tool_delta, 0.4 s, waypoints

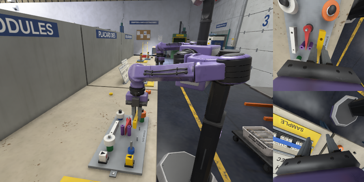R 225 274 1351, 0 100 0, 46 0 -89, 50. L 7 347 571, 0 100 -1, 99 0 -16, 15. Base. Camera 1307, 1 35 94, 100 -2 0

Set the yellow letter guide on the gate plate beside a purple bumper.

R501500500500500500500 L486510526501500501485 B500500500
